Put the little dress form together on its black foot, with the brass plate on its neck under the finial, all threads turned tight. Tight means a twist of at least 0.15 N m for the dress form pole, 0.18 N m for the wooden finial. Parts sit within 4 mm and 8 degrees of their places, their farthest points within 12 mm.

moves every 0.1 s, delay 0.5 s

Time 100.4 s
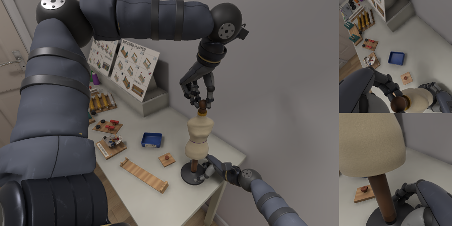C537 R526654355425566505498491600066t520506625i524587625m508587625r490541564l479539558e574604254 L524570355516594470544466417021t515472624i524435625m506436625r490460559l479461554e446517343 E545537

L504501498500560500500e496514505
L503501497500559500500e501512505
L502501497499560499500r500498499l500499500
L501500497499560500500
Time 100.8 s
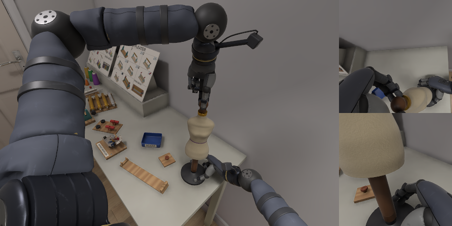C537 R526654355425566505498491600066t520506625i524587625m508587625r490541564l479539558e574604253 L525570355486594469462466414021t515472624i523435625m506436625r490459557l478460552e441524345 E545537

L500501497500560500500e511505505
L500501496500560500500
L499501496500560500500
L498501497500560500500e517504505
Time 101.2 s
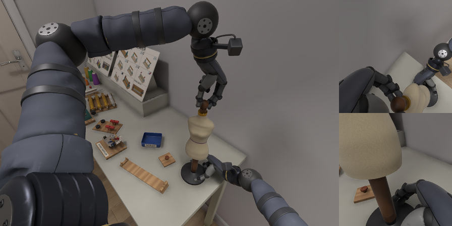C537 R526654355425566505498491600066t520506625i524587625m508587625r490541564l479539558e574604253 L525570354467594491410466475021t514472624i523435625m506436625r490458556l478459551e441529347 E545537

L497501498500560500500
L496500499500560501500e517500503
L496500500500560501500e516499502
L496501501500560501500e513500501
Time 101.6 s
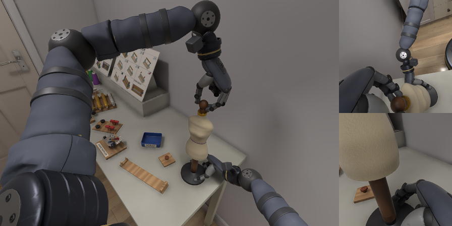C537 R526654355425566505498491600066t520506625i524587625m508587625r490541564l479539558e574604253 L525570354472594520424466555021t514472624i523436625m506437625r490457556l478458551e447532349 E545537

L496501502500560501500e510494499
L496500503500560501500t501487497i500505499m500504498e505485495
L496500504501560501500t500494499i500502499m500502499e502488496
L497501504501559500500t500501500i499500500m500499500e500497499
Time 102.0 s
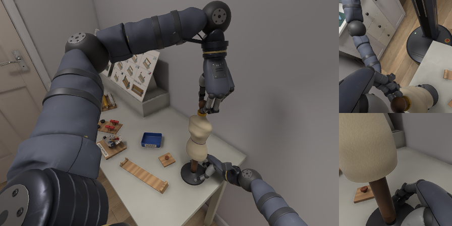C537 R526654355425566505498491600066t520506625i524587625m508587625r490541564l479539558e573604253 L525570354499594534496466594021t514472624i523436625m506437625r490457556l478458551e453532351 E545537

L498501504500542501500t500502500i499498500m500498500
L499500503500518501500t500503500i500497500m500497500
Lt500503500i500496500m500496500
L501501501500500500500
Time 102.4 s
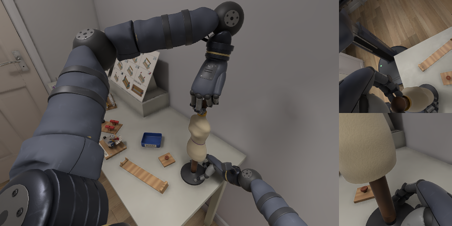C537 R526654355425566505498491600066t520506625i524587625m508587625r490541564l479539558e574604253 L524570354526594522571465562021t515472624i524436625m506437625r490457556l478458551e456528350 E545537

L500501501500499500500m500497500r500501501l500500501
L500501500500482500500t500500499r500502504l501502503
L501501499500458500500t500499500l501503504e500492497
L503501498500444500500i501500500r500502506l500501503e498486494
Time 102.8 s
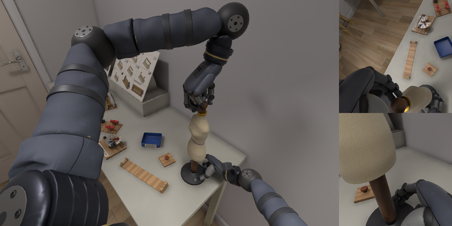C537 R526654355425566505498491600066t520506625i524587625m508587625r490541564l479539558e574604253 L524570354533594508592466521027t515476625i523433625m506434625r490457556l478458551e456529350 E545537

L503499498500441500500l500500502
L503500499499441500500r500500504l500500502e493496498
L503501501499440499500r500500502
L504500501500440499500r500500502l500500502
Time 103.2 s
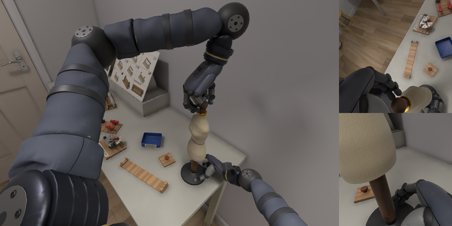C537 R526654355425566505498491600066t520506625i524587625m508587625r490541564l479539558e574604254 L524570354532594511589466530031t515477625i523431625m506431625r490458557l478458552e456529350 E545537

L504500501500440500500r500500502
L504500502500440500500l501500502e484498496
L503501504500440500500e482495494
L502500504500441500500e483494493
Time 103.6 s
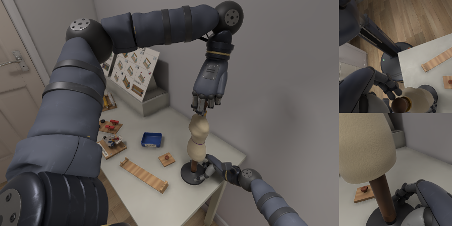C537 R526654355425566505498491600066t520506625i524587625m508587625r490541564l479539558e573604254 L524570354509594533525466591031t515476625i524431625m506431625r490460563l478460556e453525348 E545537

L502500504500441500500l500501501e483493493
L502501505500440499500e485492492
L501501505500440499500e487490491
L500500505500441500500e491488491
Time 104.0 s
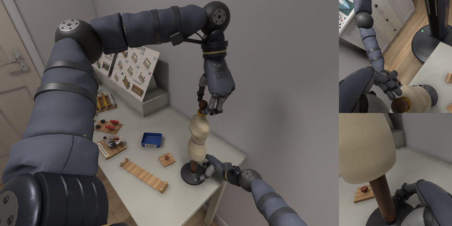C537 R526654355425566505498491600066t520506625i524587625m508587625r490541564l479539558e573604253 L525570354483594530454465582031t515476625i524431625m506431625r490460565l478460558e449525347 E545537

L499500504500442500500e495489493
L499501504500443500500e498503501
L498501504500443500500e502512507
L497501504499442500500e506504504
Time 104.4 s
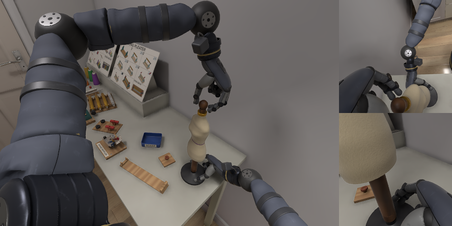C537 R526654355425566505498491600066t520506625i524587625m508587625r490541564l479539558e574604253 L525570354466594502406466504031t515476625i524431625m506431625r490460566l478461559e441521343 E545537

L497500503499441500500e510490498
L497500501500441500500
L497500500500440500500e516483494
L497501500500440501500
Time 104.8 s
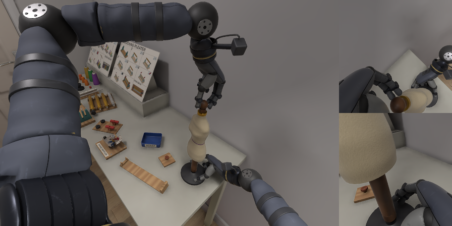C537 R526654355425566505498491600066t520506625i524587625m508587625r490541564l479539558e574604254 L525570355476594475436466431031t515476625i524431625m506431625r490460566l478461559e440521343 E545537

L497500500500440501500e519484494
L498501499500440500500
L498500498500440500500e517487495
L499501499500454500500t500494500i500505500m500504500
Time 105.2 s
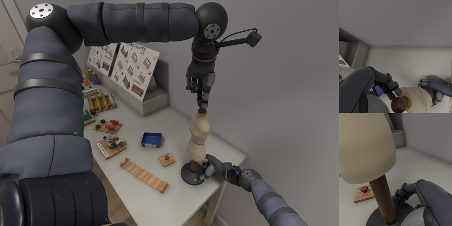C537 R526654355425566505498491600066t520506625i524587625m508587625r490541564l479539558e574604254 L524570355501594466501466406031t515476625i524431625m506431625r490460566l478461559e443518342 E545537

L500501501500478500500
L500501502499494500500t500494500i500505500m500504500
Lt500500499i500501500m500504500
Lm500504500
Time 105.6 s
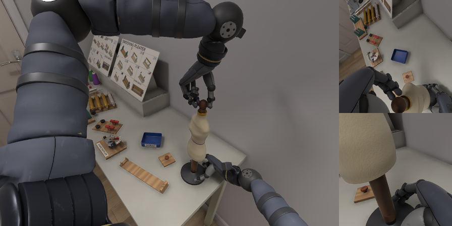C537 R526654355425566505498491600066t520506625i524587625m508587625r490541564l479539558e574603254 L524570354529594483580466451031t515476625i524431625m506431625r490460566l478461559e452510339 E545537

L500501501m500505500
Lt501492499i499503499m500500499
Lt501487498i499505499m500501499r500500497l501499498
L501500502500514500500t501490498i499504499m500500499
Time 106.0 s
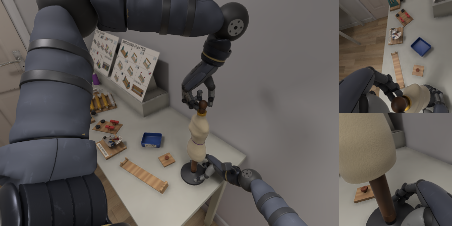C537 R526654355425566505498491600066t520506625i524587625m508587625r490541564l479539558e573604254 L524570354533594492592466479024t515473625i524435626m506435625r490460566l478461559e454509339 E545537

L501501504500537500500m500503499r500500497l501499497e490506502
L501501505500554500500t501491498i499506499r500500497e484509503
L502501505500559500500t501490498m500504499l500500498e482512505
L504501504500560500500t501488497i499507498r500500497l500500498e482515506
L504501503500560500500t501487497m499505498l500500498e482516506
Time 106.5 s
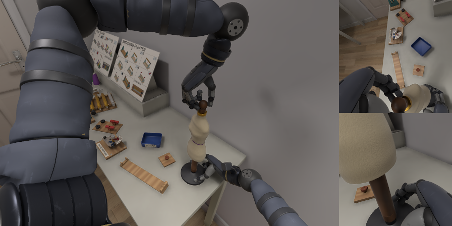C537 R526654355425566505498491600066t520506625i524587625m508587625r490541564l479539558e573604254 L524570354533594491591466476022t515472625i524435626m507436625r490459564l479461558e453510339 E545537

L504501502500560500500t501486496i499507498r500499497l500499498e483517505
L505501501500560500500l500499498e486517505
L505501499500560500500r500499498l500499498e488516505
L504501499500559500500e492516506
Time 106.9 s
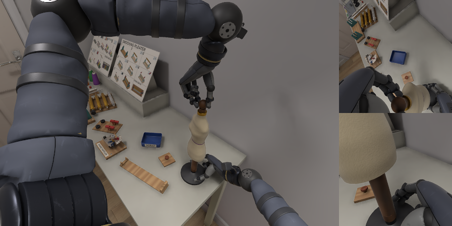C537 R526654355425566505498491600066t520506625i524587625m508587625r490541564l479539558e574604254 L524570355517594471548466419022t515472625i524435626m507436625r490460561l479460555e447514341 E545537

L503501498500559500500r500499498l500499498e495515506
L503501498499560500500
L502501497499560500500
L501501497500560500500e507508505
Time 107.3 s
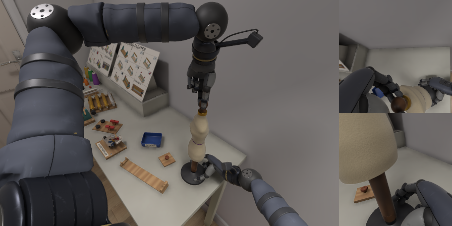C537 R526654355425566505498491600066t520506625i524587625m508587625r490541564l479539558e574603254 L525570355487594468466466412021t514472624i524435626m506436625r490459558l478459553e441521344 E545537

L500501497500560500500
L500500496500560500500
L499501497499560500500e515504505
L497501498499560500500
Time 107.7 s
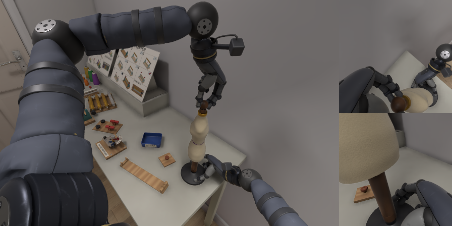C537 R526654355425566505498491600066t520506625i524587625m508587625r490541564l479539558e574604253 L525570354467594490411465471021t514472624i523436626m506436625r490458556l478458551e441528346 E545537

L497501498500560500500e517502504
L497501499500560500500
L496500500500560500500e516501503
L496501501500560500500e513501502
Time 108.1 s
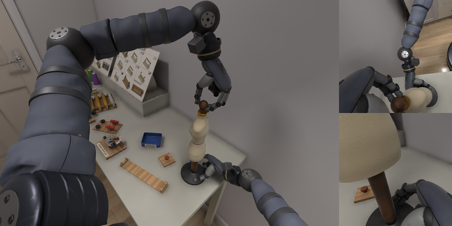C537 R526654355425566505498491600066t520506625i524587625m508587625r490541564l479539558e574604253 L525570354471594519422466552021t514472624i523436626m506437625r490458556l478458551e446530349 E545537

L496501502501560501500e511498500
L496500503501560501500e507487496
L497500504500560501500t500493498i500503499m500502499e503485495
L497501504500560500500t499500500i500501500m500501500e501494498
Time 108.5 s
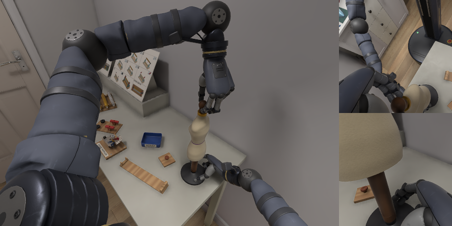C537 R526654355425566505498491600066t520506625i524587625m508587625r490541564l479539558e573604253 L524570354497594534492466594021t514472624i523436625m506437625r490458556l478458551e453531350 E545537

L498501504500546500500t500502500i500499500m500499500e499500500
L499500503500522500500t500502500i500497500m500497500
L500500502500506500500t500503500i500495500m500495500
L501501501
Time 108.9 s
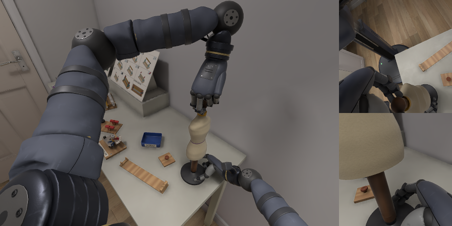C537 R526654355425566505498491600066t520506625i524587625m508587625r490541564l479539558e573604253 L524570354525594524568466564021t514472624i523436626m506437625r490458556l478458551e456528349 E545537

hold
Lt501500500i500499500m500499500r500500503l500501503
L500500501500496500500m500499501r500501504
L501500500500475500500t501499500r500502508l501502506
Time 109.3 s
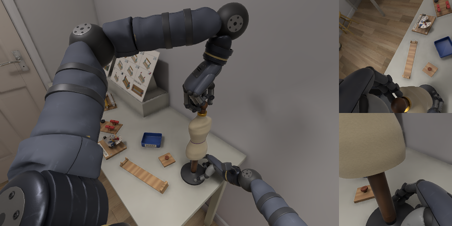C537 R526654355425566505498491600066t520506625i524587625m508587625r490541564l479539558e574604253 L524570354534594508592466521026t514476625i524434626m506435625r490458556l478458551e455528349 E545537

L502501499500452500500l500501504e501497499
L503501498499442500500m501499500l500500503
L503500498499441500500r500500502l500500502e495497498
L503501499500440500500r500500502l501501503
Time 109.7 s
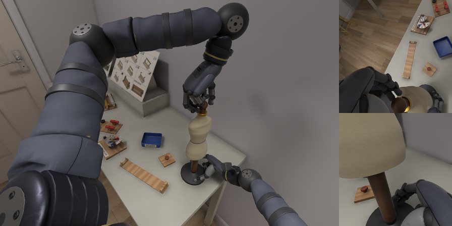C537 R526654355425566505498491600066t520506625i524587625m508587625r490541564l479539558e573604254 L524570354533594508592466521031t514477625i524431626m506432625r490458557l478459552e455528349 E545537

L503501500500440500500e489497497
L504501501500440500500
L504500502500441500500e484497496
L504500503500441499500e484496496
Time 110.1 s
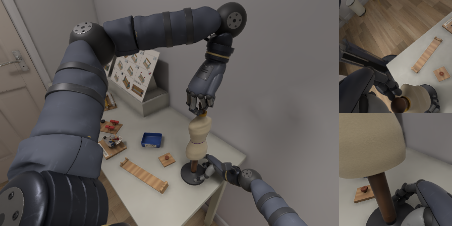C537 R526654355425566505498491600066t520506625i524587625m508587625r490541564l479539558e573604253 L524570354521594527557466575031t515476625i524430626m506430626r490460564l478460557e455527349 E545537

L503500504500440499500e482495495
L502501504500440500500e482495494
L502501504500440500500e484493493
L501500505500440500500e486491492
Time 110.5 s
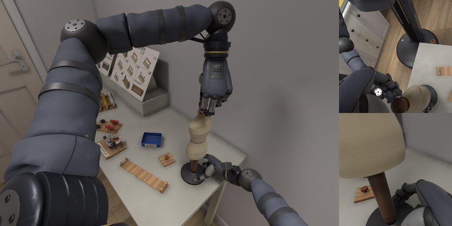C537 R526654355425566505498491600066t520506625i524587625m508587625r490541564l479539558e574604253 L525570354491594533477465591031t515476625i524430626m507430625r490460566l479461560e450525348 E545537

L500500505500441499500e489489491
L500501505500442499500e492487490
L499501504500443500500e497493495
L499500504500443500500e500507504
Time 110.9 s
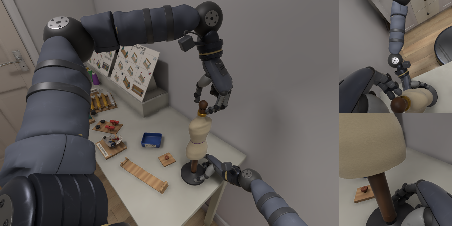C537 R526654355425566505498491600066t520506625i524587625m508587625r490541564l479539558e574604253 L525571354468594515415465539031t515476625i524430626m507430625r490460566l479461560e443523345 E545537

L498500504499442500500e503508505
L497501504499441500500e507502503
L497501502500441500500e511495501
L497501501500441500500
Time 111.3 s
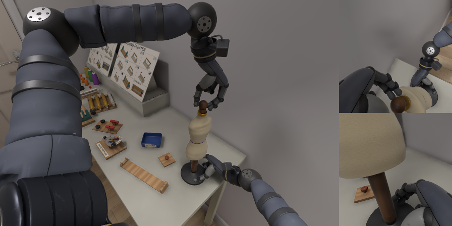C537 R526654355425566505498491600066t520506625i524587625m508587625r490541564l479539558e574604254 L525570355469594485415466459031t515476625i524430626m507430625r490460566l479461560e440519342 E545537

L497501500500440501500
L497500500500440501500e519483495
L498501499500440500500
L498500499500440500500e517486494
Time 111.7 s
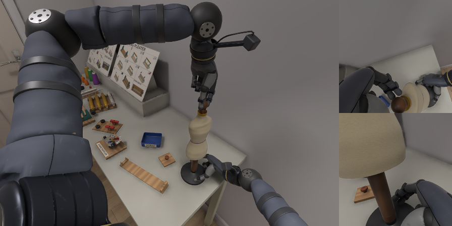C537 R526654355425566505498491600066t520506625i524587625m508587625r490541564l479539558e574604253 L524570355488594468467466412031t515476625i524430626m507430625r490460566l479461560e441521343 E545537

L498501498499442500500t500497500i500503500m500503500
L499500499500460500500t500494500i500506500m500505500
L500501501500484500500i500506500m500505500
L500501502t500499500i500506500m500506500
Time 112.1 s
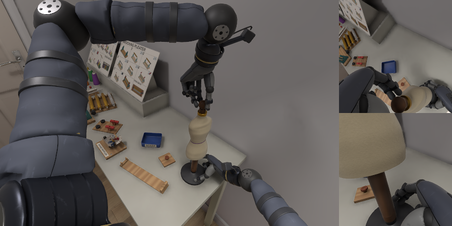C537 R526654355425566505498491600066t520506625i524587625m508587625r490541564l479539558e573604253 L524570355520594473556466425031t515476625i524430626m507430625r490460566l479461560e449514342 E545537

Li500501500m500506500
Lm500506499
Lt501493499i499504499m500501499
Lt501488497i499507498m499502498r500500498l500500498
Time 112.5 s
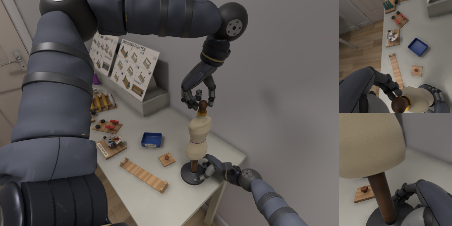C537 R526654355425566505498491600066t520506625i524587625m508587625r490541564l479539558e574604254 L524570354533594493591466478025t515474625i524434626m507433626r490460566l479461560e453511340 E545537

L501501502500502500500i499506498r500500497
L501501503500520500500t501488497i499506498m500504498l501500497
L501501504500543500500r500500497e489506502
L502501505500556500500i499507498r500500497l501499497e485508503
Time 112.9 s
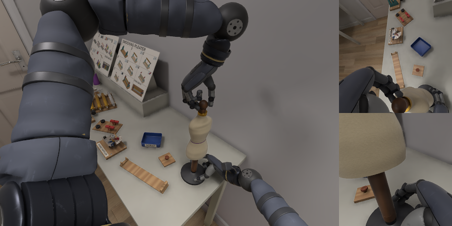C537 R526654355425566505498491600066t520506625i524587625m508587625r490541564l479539558e574604254 L524570354533594492591466478023t514474625i524436626m507437626r490460566l479461560e453511341 E545537

L503500504500560500500m500505498e484511504
L504501503500560500500t501487497i499508498r499500497l500500498e483514505
L505501502500560500500t502486497m499506498r499500497l500500498e484516505
L505500501500560500500l500500498e486516504
L505501500500560500500r500499498l500499498e487516504
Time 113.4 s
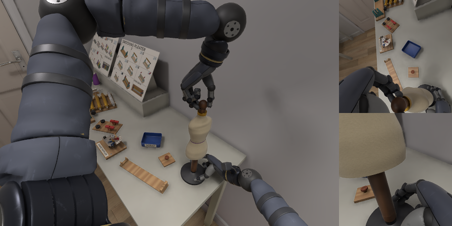C537 R526654355425566505498491600066t520506625i524587625m508587625r490541564l479539558e574604254 L524570355527594479574466443021t514473624i524436626m507437625r491460562l479461556e449514342 E545537

L504501499500560500500i499509498r500499498e490516505
L504501499500560500500l500499499e493515505
L503501498500560500500e497513505
L503501497500560500500t501486496r500498499l500499499
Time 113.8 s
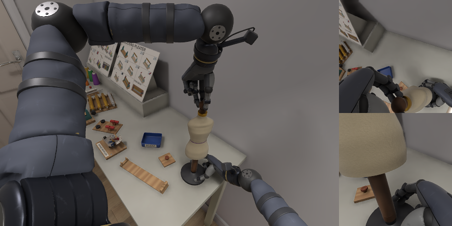C537 R526654355425566505498491600066t520506625i524587625m508587625r490541564l479539558e574604253 L524570355501594466501466406021t514472624i524436626m506437625r490460559l479460553e443520343 E545537

L502501496500560500500
L500501496500560500500e508508505
L499501497500560500500e510504504
L499501497500560500500
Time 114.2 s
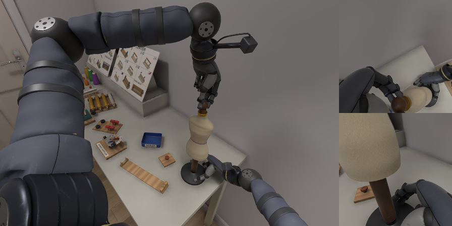C537 R526654355425566505498491600066t520506625i524587625m508587625r490541564l479539558e574604253 L525570355473594478428466440021t514473625i524437626m506437625r490459557l478459552e440526346 E545537

L498501497500560500500
L497501498499560500500e516502504
L497501499499560500500
L496501500500560500500
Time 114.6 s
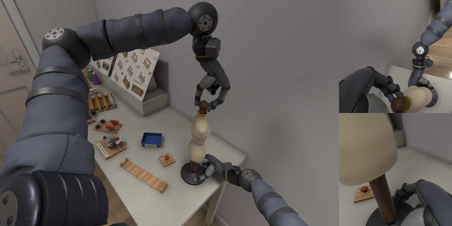C537 R526654355425566505498491600066t520506625i524587625m508587625r490541564l479539558e574604253 L525570354466594504407465509021t513473624i524437626m506437625r490458556l478458551e442530347 E545537

L496501501500560500500e515500502
L496501502500559500500
L496500502501559500500e509491498
L497501503501560500500t503487497i499506498m500504499e505484495
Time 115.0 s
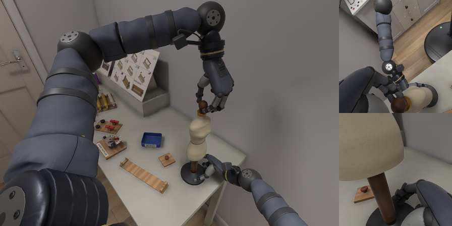C537 R526654355425566505498491600066t520506625i524587625m508587625r490541564l479539558e574604253 L525571354485594530458466584021t513473624i524437626m506438625r490458556l478458551e450532350 E545537

L497501504500560501500t501495499i499503499m500502499
L498500505500558501500t499500500i500499500m500499500e501499500
L499501504500540500500t499502500i500498500m500498500e499500500
L500501502500516500500t499503500i500497500m500497500
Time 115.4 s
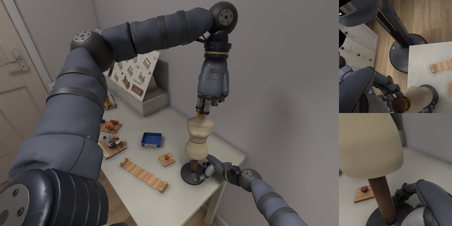C537 R526654355425566505498491600066t520506625i524587625m508587625r490541564l479539558e573604253 L524571354515594531539466586021t514473624i524437626m506438625r490458556l478458551e455531350 E545537

Lt500504500i500496500m500496500
Li500494500m500495500r500500503l501502502
Lt501500500i500496500r500501504l501503503
Lr500503504l500501504
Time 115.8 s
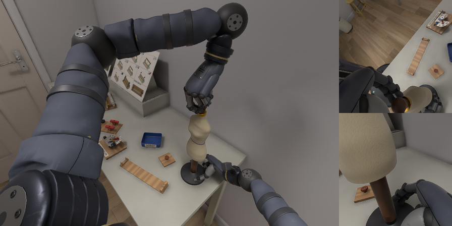C537 R526654355425566505498491600066t520506625i524587625m508587625r490541564l479539558e573604254 L524571354533594510590466527023t514474625i524436626m506437625r490458556l478458551e455529350 E545537

L500500501500491500500r500501505l500501503
R500508499 L501500500500468500500
R500509499 L502501498499448500500r500500504l500500502e500497499
L503501498499441500500l500500502
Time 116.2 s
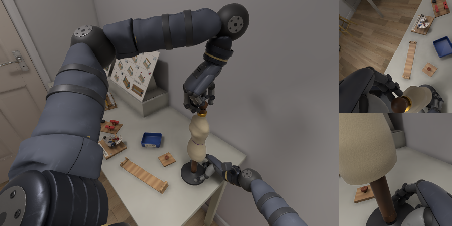C537 R526654355425566505498491600066t520506625i524587625m508587625r490541564l479539558e574604253 L524571354533594508592466521032t514478625i524431626m506432625r490458558l479459552e456529350 E545537

L503501499500440500500m501499500r500500502e494497498
L503501501500440500500l501500502
L504500501500441499500e488497497
L504501502500441500500r500500501l500500502e485496496
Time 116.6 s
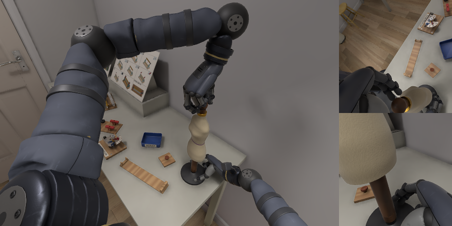C537 R526654355425566505498491600066t520506625i524587625m508587625r490541564l479539558e573604254 L524571354529594518581466548032t514477625i524430626m506431625r490459563l478461556e456528350 E545537

L503500502500440500500l500500501e484496496
L503500503500440500500
L503501504500441499500e482496495
L502501505500441499500e483493493
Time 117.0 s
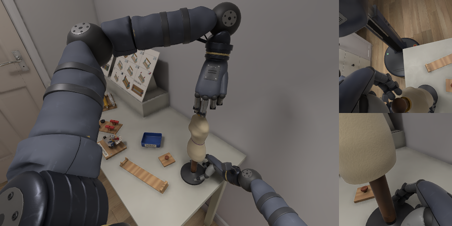C537 R526654355425566505498491600066t520506624i524587625m508587625r490541564l479539558e573604254 L524571354504594534513466593032t514477625i524430626m507430625r490460565l479461558e453527349 E545537

L502500505500440500500e484493493
L501501505500440500500e487493493
L500501506500441499500e490490492
L500500505500442499500e493487491
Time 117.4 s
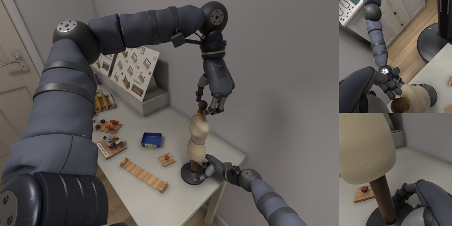C537 R526654355425566505498491600066t520506624i524587625m508587625r490541564l479539558e573604254 L525571354476594525435465568032t515477625i524430626m507430625r490460566l479461559e446526347 E545537

L499500504499442500500e498494496
L498501504499443500500e501503502
L497502505500443500500e505506505
L497501504500441500500
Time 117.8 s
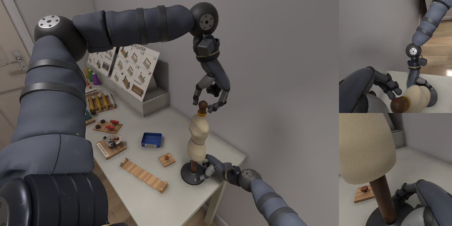C537 R526654355425566505498491600066t520506624i524587625m508587625r490541564l479539558e573604254 L525571354466594498406465492032t515477625i524430626m507430625r490460566l479461559e440522344 E545537

L497501502500440500500
L497500501500440501500e516483495
L497500501499440500500
L497501501500440500500e518484494
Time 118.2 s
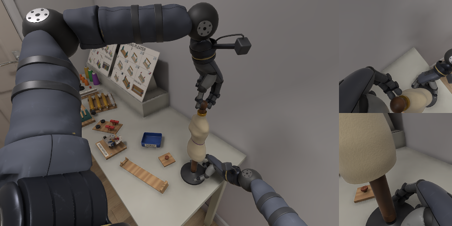C537 R526654355425566505498491600066t520506624i524587625m508588625r490541564l479539558e573604254 L524571355480594472445466424032t515477625i524430626m507430625r490460566l479461559e440522344 E545537

L497502500500440500500
L498500499500440500500e518487495
L499501499499446500500t500494500i500507500m500505500
L499501500499468500500
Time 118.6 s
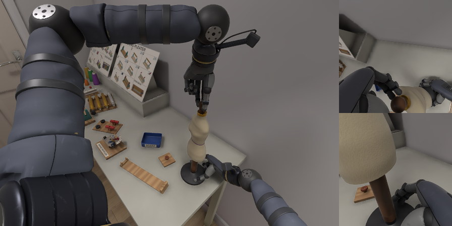C537 R526654355425566505498491600066t520506624i524587625m508587625r490541564l479539558e573604254 L524570355509594467525466409032t515477625i524430626m507430625r490460566l479461559e446516342 E545537

Lt500494500i500508499m500505500
L500501502500499500500t501499499i500503499m500505500
Lt501499499m500505500
Lt501497499m500500499
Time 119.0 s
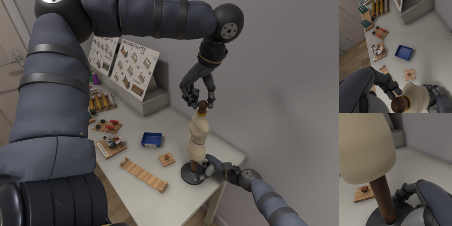C537 R526654355425566505498491600066t520506624i524587625m508587625r490541564l479539558e573604254 L524570355531594487586466462032t515477625i524430626m507430625r490460566l479461559e453511340 E545537

Lt501491499i499504499m499501499r500500499
Lt501486497i499506498m499503498r500500497l500500498
L500500502500505500500t501484496i498508498m499506498l501500497
L500500504500527500500i499509498r500500497e494502501
